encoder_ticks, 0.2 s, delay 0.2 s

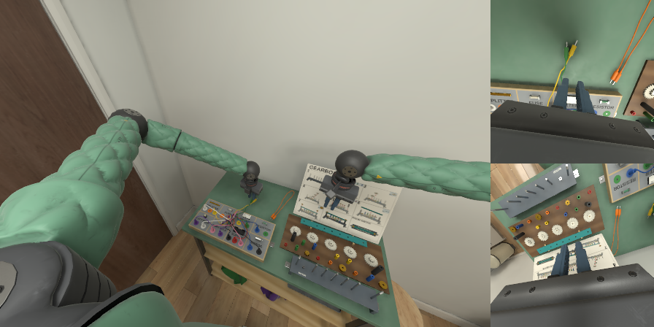R joints 95 45 -107 123 -96 76 -89, 631 -134 296, 1 0 -100, 23 97 0, 14. L joints 88 45 -120 108 73 -58 -122, 710 211 111, 8 -2 -100, -19 -98 1, 16. Torso joints 896. Camera 147 31 827, 72 28 -63, 36 -93 0
3126,2561,830,3444,961,2918,1040,14,3049,2555,686,3275,2876,1391,665,16,896

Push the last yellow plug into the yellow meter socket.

3126,2560,830,3444,961,2918,1040,14,3001,2613,695,3315,2529,1516,792,16,896
